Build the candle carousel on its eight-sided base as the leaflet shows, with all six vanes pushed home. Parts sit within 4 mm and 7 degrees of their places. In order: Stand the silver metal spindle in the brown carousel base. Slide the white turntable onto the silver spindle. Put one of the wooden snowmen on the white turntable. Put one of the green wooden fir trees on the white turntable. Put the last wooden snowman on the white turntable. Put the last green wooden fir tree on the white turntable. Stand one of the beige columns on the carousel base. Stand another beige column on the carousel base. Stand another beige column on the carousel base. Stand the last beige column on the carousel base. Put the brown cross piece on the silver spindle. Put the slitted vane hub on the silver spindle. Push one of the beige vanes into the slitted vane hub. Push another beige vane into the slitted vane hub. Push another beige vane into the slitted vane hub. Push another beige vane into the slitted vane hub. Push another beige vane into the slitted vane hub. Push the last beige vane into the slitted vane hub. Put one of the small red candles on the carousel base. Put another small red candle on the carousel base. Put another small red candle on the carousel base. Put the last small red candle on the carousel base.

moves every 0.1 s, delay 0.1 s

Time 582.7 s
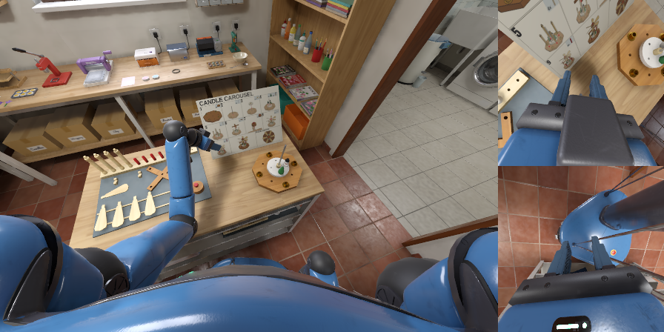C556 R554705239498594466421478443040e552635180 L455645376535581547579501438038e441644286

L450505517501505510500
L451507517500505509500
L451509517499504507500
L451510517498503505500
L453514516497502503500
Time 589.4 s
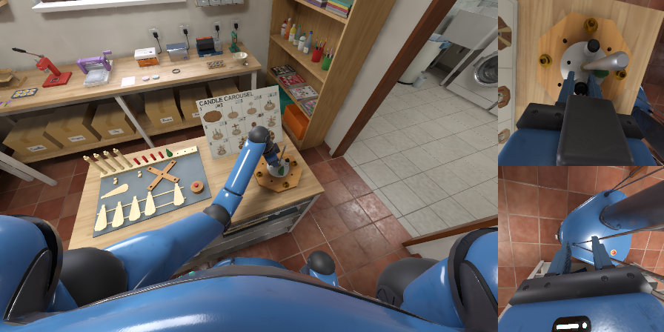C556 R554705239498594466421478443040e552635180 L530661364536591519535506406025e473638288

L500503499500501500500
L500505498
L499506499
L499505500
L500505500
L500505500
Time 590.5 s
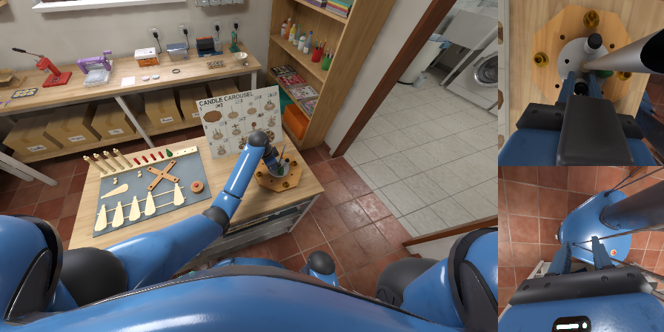C556 R554705239498594466421478443040e552635180 L529667363536591518534506406025e472640286

hold
hold
L500500500
hold
hold
L500500498500495501500
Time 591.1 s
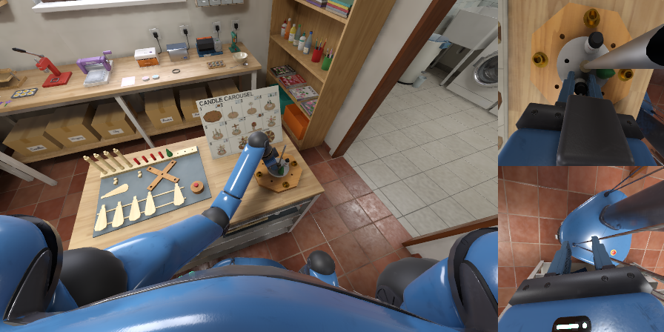C556 R554705239498594466421478443040e552635180 L529668364536591519534506406025e472640286

L501500496500490501500
L502500494500483500500
L503499493500477500500
L505499493500474500500
L506500494500473500500
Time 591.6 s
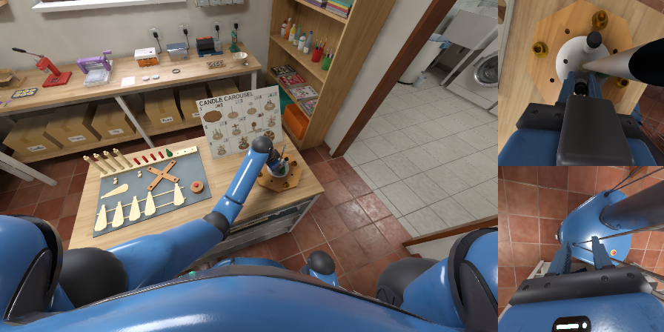C556 R554705239498594466421478443040e552635180 L530668361529592528560506420025e473642281

L508500495500472500500
L509500496500472500500
L509500497500472500500
L509499498500472500500
L509499500500474500500
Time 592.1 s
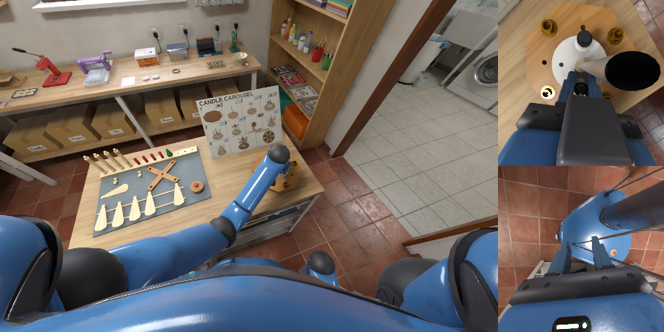C556 R554705239498594466421478443040e552635180 L535668359510592539592506462025e480641279

L508500501500476500500
L506500501500481500500
L504499501500488500513
L501499501500494500500
L500500500
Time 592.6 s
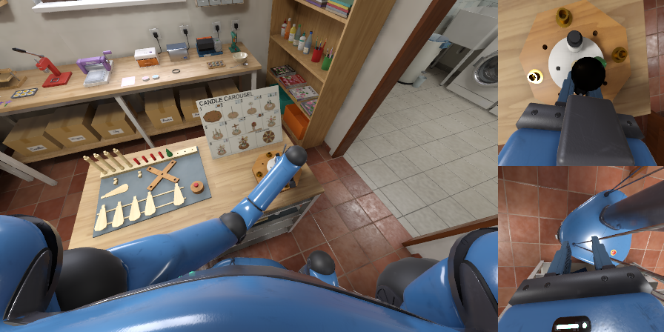C556 R554705239498594466421478443040e552635180 L538668359496592540600506496025e486636281

hold
hold
hold
L500485497
L500470494501501499500
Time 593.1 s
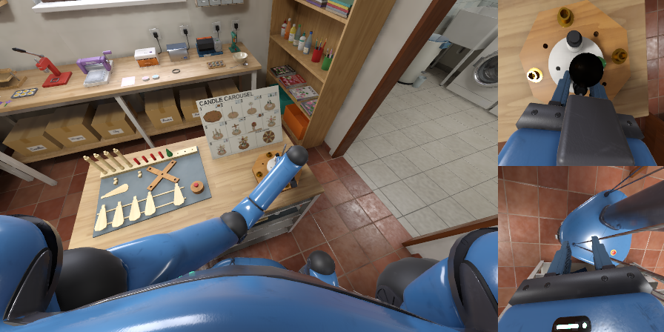C556 R554705239498594466421478443040e552635180 L538665359496592540600506497038e487636281

L499465493503504496500
L495469494504507492500
L483474498505509490500
L470477504507510489500
L461481510508511489500
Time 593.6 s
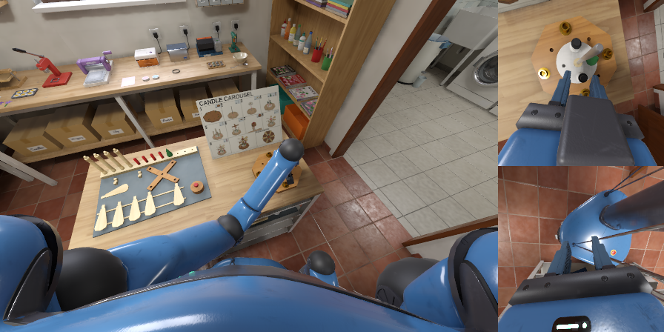C556 R554705239498594466421478443040e551635180 L533650357512588546599494485038e478642278

L455483514509512489500
L453487516509513490500
L452490516509512491500
L452492516509511492500
L451494516509510494500
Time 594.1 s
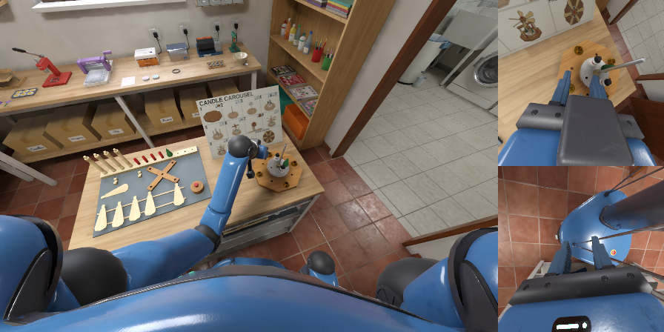C556 R554705239498594466421478443040e552635180 L508643364540574554590480461038e459649274

L450496517508510496500
L450498516507509496500
L450499516507508497500
L450500516507508499500
L450501516505507500500
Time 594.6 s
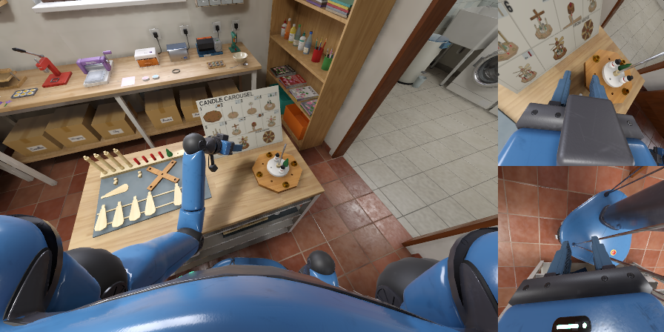C556 R554705239498594466421478443040e552635180 L480641373555563556580481443038e446650275

L449501515504506501500
L448502515503505502500
L448504515502504503500
L449505516501503504500
L448506515500502505500
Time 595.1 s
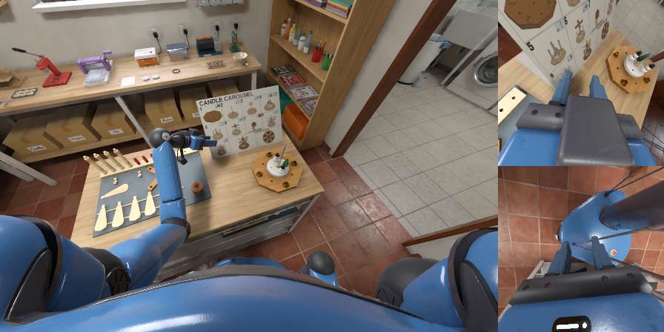C556 R554705239498594466421478443040e552635180 L452642381559561553573487433038e434645283

L448507514499501506500
L447509514498501508500
L447511514496500509500
L447514513494499509500
L448518511493498511500
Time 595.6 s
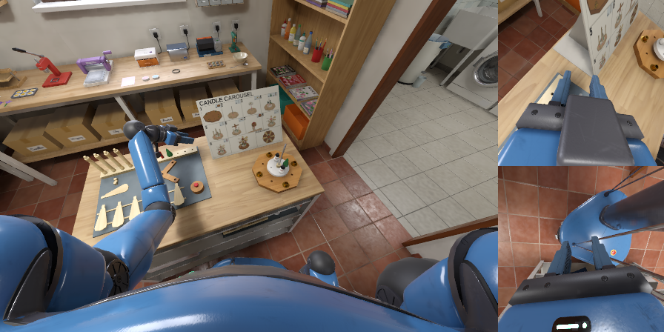C556 R554705239498594466421478443040e552635180 L423648389552570549573494432038e422635294

L450522509492497512500
L455527504491496512500
L462530498491496512500
L474523493493497510500
L486513491495498507500
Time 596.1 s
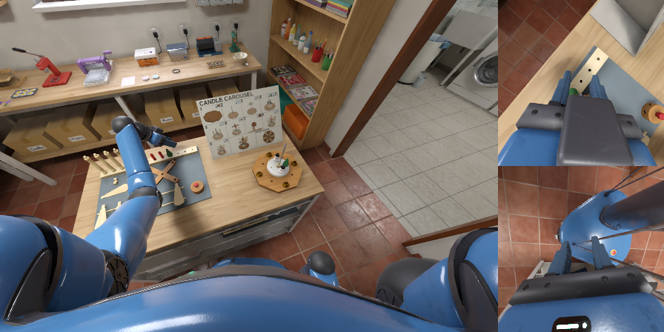C556 R554705239498594466421478443040e552635180 L398661391534586538577498436038e415628299

L494506493497498505500
L498503496
L500501498499500501500
hold
hold
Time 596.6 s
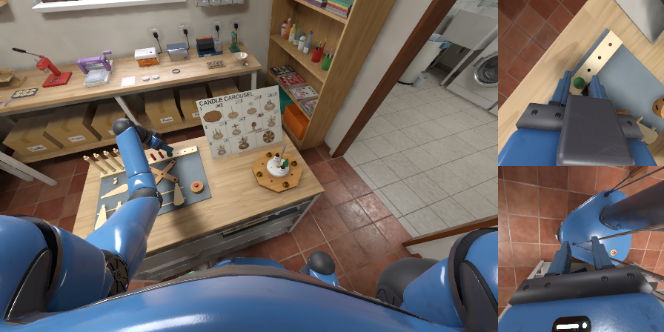C556 R554705239498594466421478443040e552635180 L395664388528589535578500437038e416629298

L500500500
hold
hold
L500505500
L500511500
L500515499
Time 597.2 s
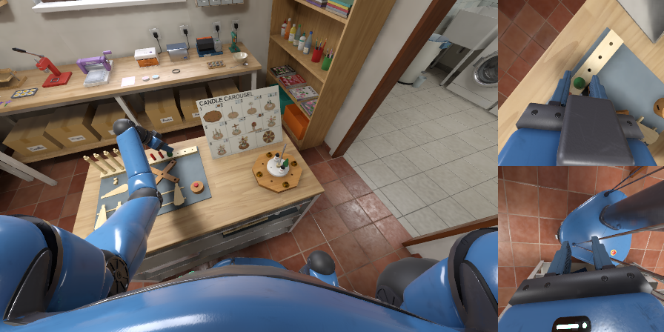C556 R554705239498594466421478443040e552635180 L395666388528589535578500437038e416629298

L500516499500499499500
L500514499
L500511500
L500506500
hold
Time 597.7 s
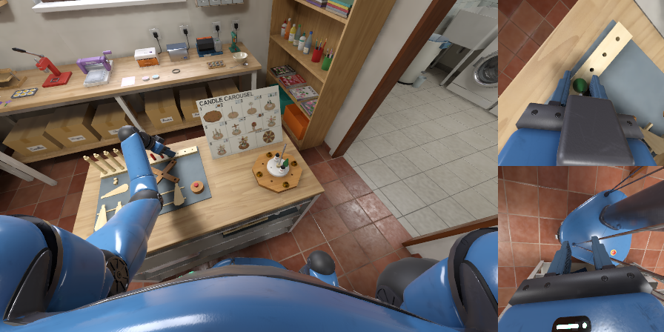C556 R554705239498594466421478443040e552635180 L396673388529589535579499438038e416630297

hold
L500499500500500501462
hold
L500500500
hold
hold
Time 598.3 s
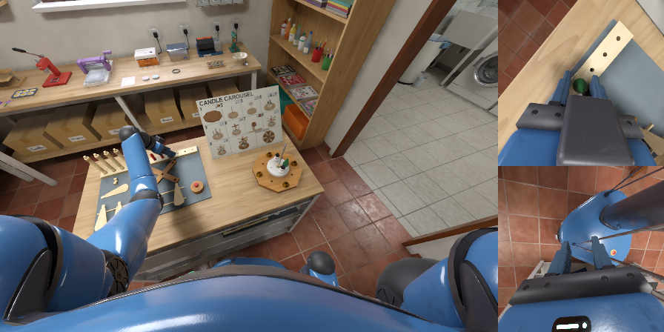C556 R554705239498594466421478443040e552635180 L395673388528589535579500438028e417630297

hold
hold
hold
L500490500
L501480499
L509478498500501500500
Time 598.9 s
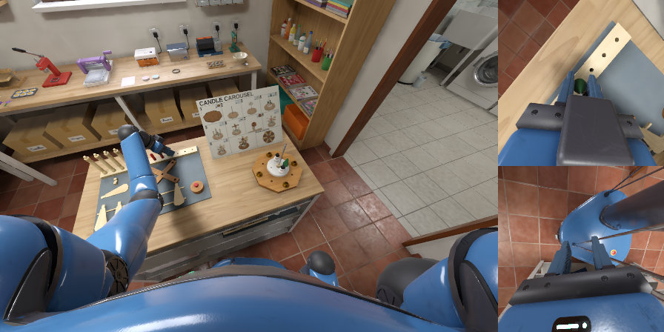C556 R554705239498594466421478443040e552635180 L396669388528589536579500438026e417630297

L519482496500502500500
L533488493500503500500
L545493491500504500500
L551497490500505500500
L552499489499505500500
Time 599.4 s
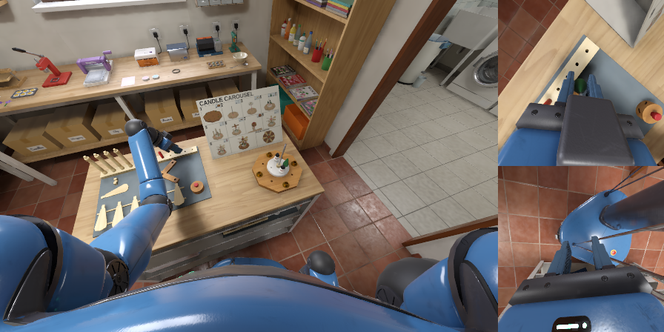C556 R554705239498594466421478443040e552635180 L415663384529589534575501434026e426636293

L553500489499504500500
L553500489500504500500
L552501490500505500500
L552501490499505500500
L552500490499505500500
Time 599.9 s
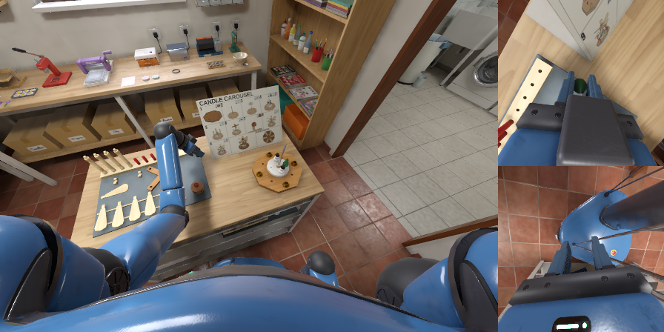C556 R554705239498594466421478443040e552635180 L444663378531590531569501428026e438643288

L553498491500505500500
L553497491500505501500
L552496491499504501500
L552495492499504500500
L552495492500505500500
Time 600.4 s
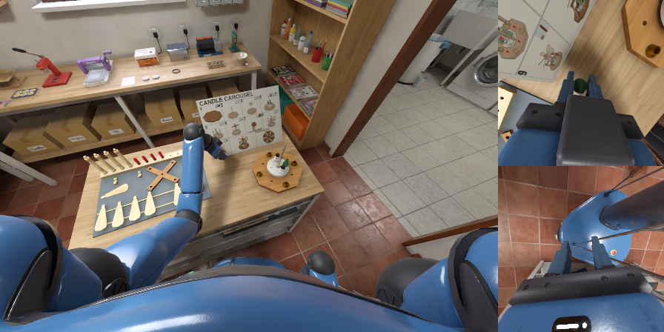C556 R554705239498594466421478443040e552635180 L473662374532591527563501422026e450644286

L552494492500505501500
L553495493500505501500
L553496492500505500500
L552498491500505500500
L552499491500506501500
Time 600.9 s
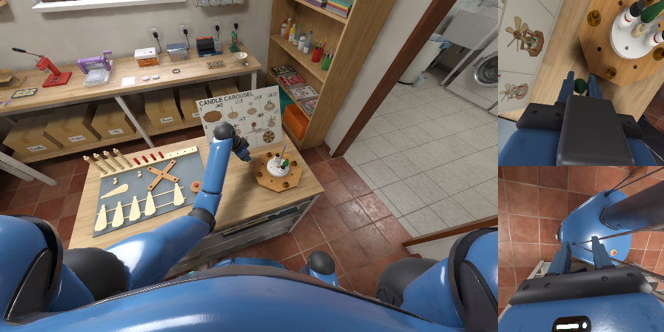C556 R554705239498594466421478443040e552635180 L502660369533591524555502416026e461642287

L552500491500506501500
L549502491500505500500
L545503492500504500500
L532502494500503500500
L520501496500502500500
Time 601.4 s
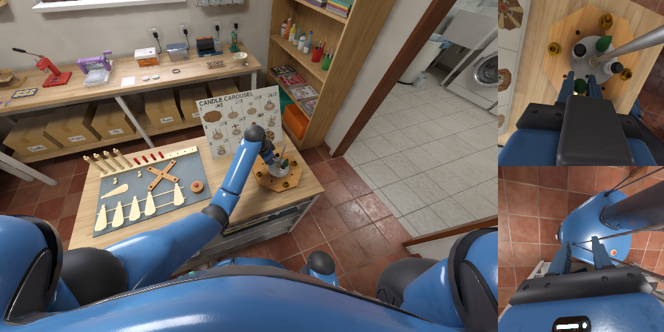C556 R554705239498594466421478443040e552635180 L527661365533592521547503412026e472638288

L510501498
L504500499500501500500
hold
hold
L500500500
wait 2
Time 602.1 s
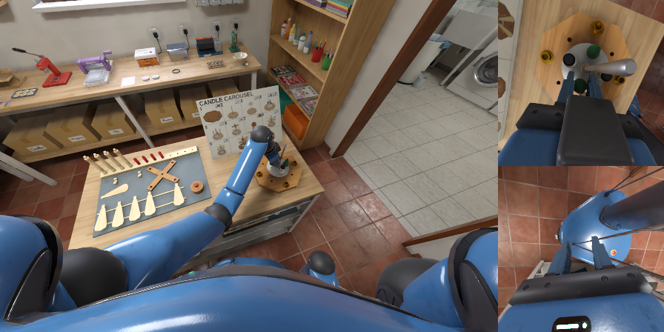C556 R554705239498594466421478443040e552635180 L530661365534592520546503411026e474638289

L500505499
L499510498
L499510498
L499507500
L500505500
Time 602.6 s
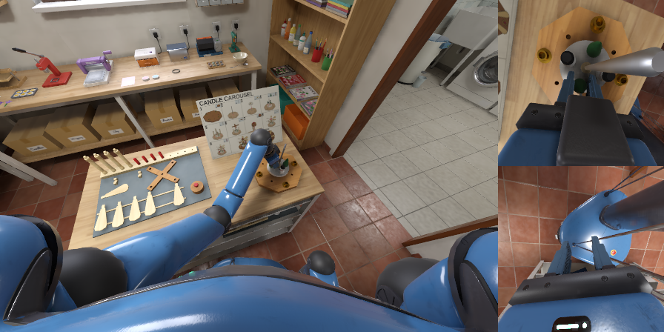C556 R554705239498594466421478443040e552635180 L530665364534592520546503411026e473639287

L500505500
L500505500
L499504500
L499503500
hold
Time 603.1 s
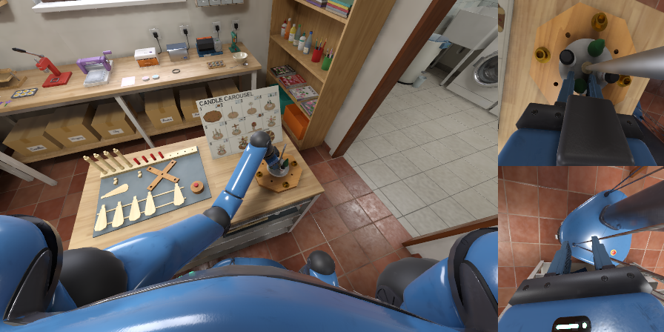C556 R554705239498594466421478443040e552635180 L529668364534592520546503411026e472640286

hold
hold
L500500499501500500511
hold
L500500500500500500500
hold
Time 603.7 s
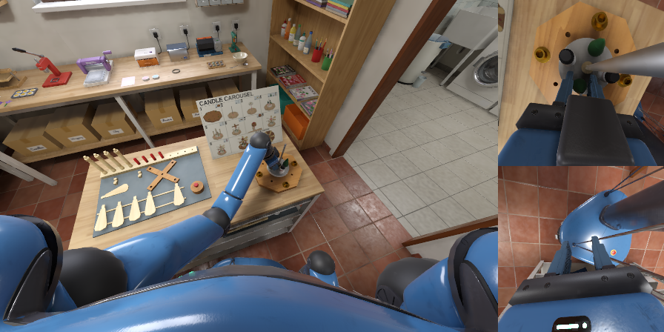C556 R554705239498594466421478443040e552635180 L530668364534592521546503411037e472640286

hold
hold
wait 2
L497490497
L494480496500500499491
L494477496501502492500
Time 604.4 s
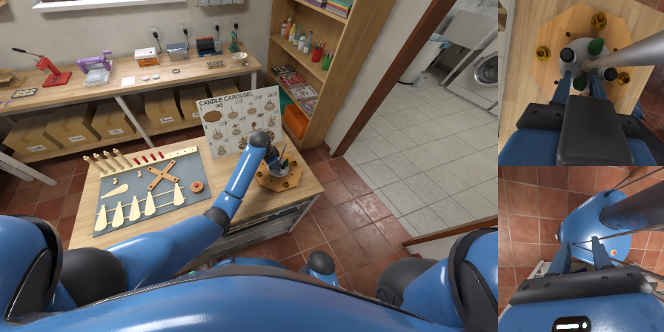C556 R554705239498594466421478443040e552635180 L528664363534592521546503411037e472640286

L496477498502504483500
L494472500501503477500
L489464502500501474500
L479460504499498475500
L469462506497494478500
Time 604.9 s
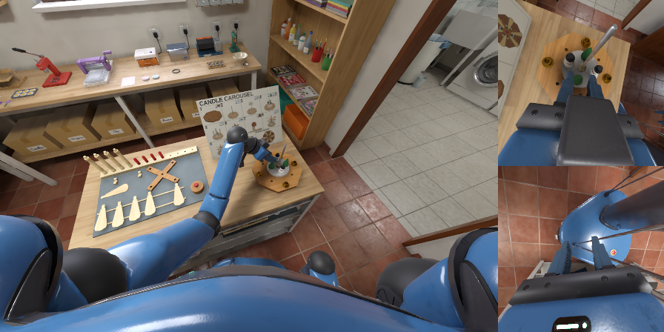C556 R554705239498594466421478443040e552635180 L522646363568570522542487410028e461644284

L459470508495489484500
L451481508493485490500
L446491507493481496500
L445498506493479501500
L444504505493477505500
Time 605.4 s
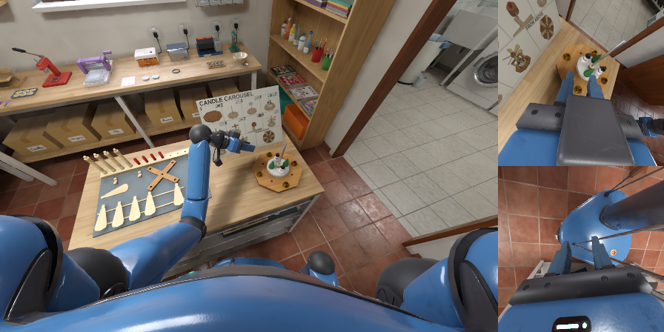C556 R554705239498594466421478443040e552635180 L496637367570562536563470429028e450647281

L442507504493475507500
L442508504494474508500
L442509503495473509500
L441510502495473510500
L441509502495474510500
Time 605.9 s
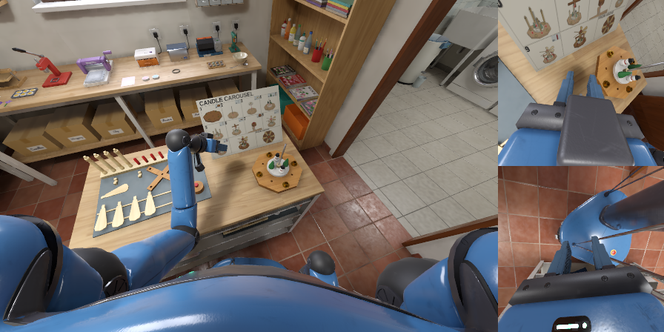C556 R554705239498594466421478443040e552635180 L464641368537575555592476471028e445649275

L441509501496474510500
L440510500497474510500
L440510500498475509500
L441508499498477508500
L441508498498478507500
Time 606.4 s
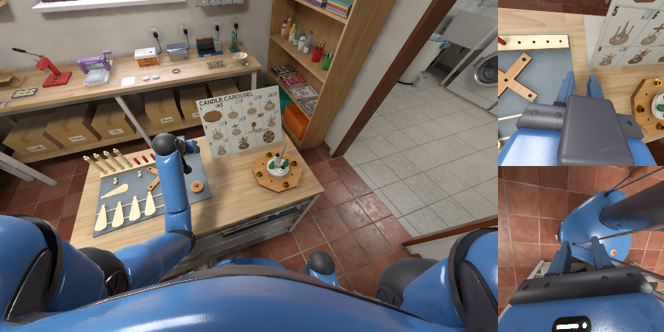C556 R554705239498594466421478443040e552635180 L431646368498581559598490517028e442650273

L441508498499479507500
L442508498499481506500
L442508498499483504500
L443508498499484503500
L443508497499485503500
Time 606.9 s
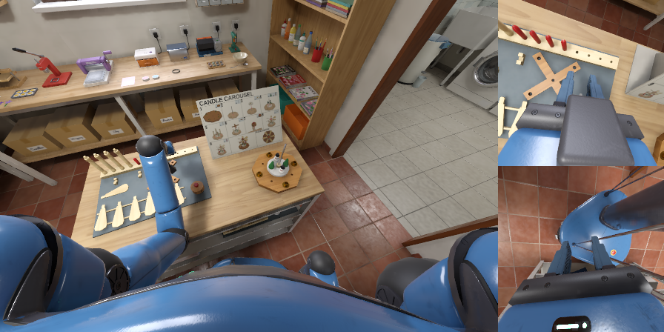C556 R554705239498594466421478443040e552635180 L400650367472581552587498549028e436649274

L444508497499487502500
L444507498499489501500
L445507497499490501500
L446507497499491500500
L448507497499492500500
